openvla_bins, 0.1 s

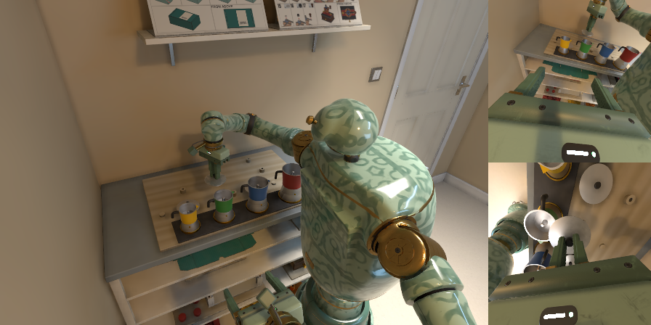R -110 46 1046, -1 85 53, -78 -34 52, 14. L 12 269 599, -40 -19 90, 91 -23 35, 90. Base. Camera 1637, 0 -85 -53

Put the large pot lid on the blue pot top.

135 130 120 128 128 128 0 128 128 128 128 128 128 208 128 128 128
